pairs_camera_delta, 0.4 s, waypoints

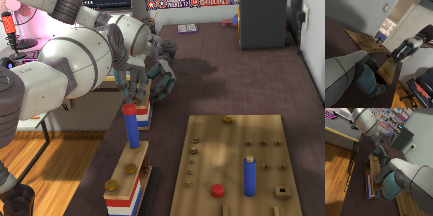R -92 -35 1225, 8 88 47, 52 -44 73, 15, tips 20 39 153, 34 75 155, 9 75 154. L -56 -54 1400, -64 69 -35, -68 -29 67, 38, tips 21 -27 153, 29 -85 154, 6 -87 154. Base. Camera 634, -10 -88 -46

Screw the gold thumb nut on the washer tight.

R: position x=+1 y=-1 z=+1 rotation rx=+3.3 ry=+34.5 rz=+17.7 grip=-14 thumb thumb_x=+4 thumb_y=+13 thumb_z=-4 index index_x=-1 index_y=-6 index_z=-2 middle middle_x=+0 middle_y=-3 middle_z=-1 | L: position x=-1 y=+1 z=-1 rotation rx=+0.2 ry=+0.6 rz=-0.5 grip=-15 thumb thumb_x=+1 thumb_y=-11 thumb_z=-2 index index_x=+1 index_y=+7 index_z=-2 middle middle_x=-1 middle_y=+3 middle_z=-2 | base forward=+0 left=-1 turn_left=+0.0
